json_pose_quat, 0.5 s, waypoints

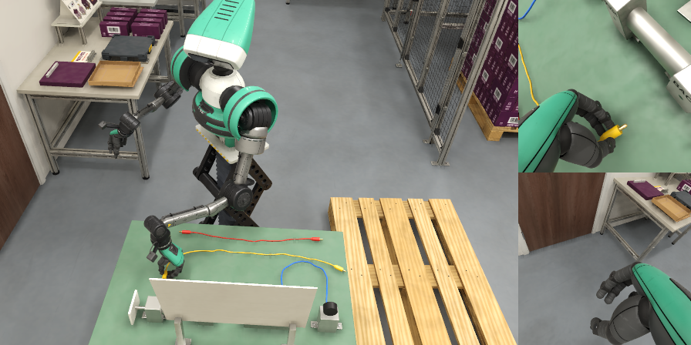R 381 -294 137, 31 9 -95, -7 -99 -12, 27, tips 15 26 125, 24 68 126, 6 68 125, -10 40 66, -21 39 60. L 456 330 49, 35 -22 -91, 73 -54 42, 8, tips 15 -37 123, 24 -60 125, 6 -60 124, -10 -43 56, -22 -41 51. Base. Camera 769 1290 1380, -45 -61 -66, -82 57 3
{"right": {"position": [0.381, -0.294, 0.137], "rotation": [0.052, -0.986, 0.043, -0.155], "gripper": 0.027, "thumb": [0.015, 0.026, 0.125], "index": [0.024, 0.068, 0.126], "middle": [0.006, 0.068, 0.125], "ring": [-0.010, 0.040, 0.066], "little": [-0.021, 0.039, 0.060]}, "left": {"position": [0.456, 0.330, 0.049], "rotation": [0.184, 0.872, 0.440, 0.110], "gripper": 0.008, "thumb": [0.015, -0.037, 0.123], "index": [0.024, -0.060, 0.125], "middle": [0.006, -0.060, 0.124], "ring": [-0.010, -0.043, 0.056], "little": [-0.022, -0.041, 0.051]}, "base": [0.000, 0.000, 0.000]}

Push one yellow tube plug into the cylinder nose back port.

{"left": {"position": [0.499, 0.378, 0.052], "rotation": [0.188, 0.870, 0.443, 0.105], "gripper": 0.000, "thumb": [0.019, -0.062, 0.112], "index": [0.022, -0.049, 0.121], "middle": [0.005, -0.046, 0.118]}}
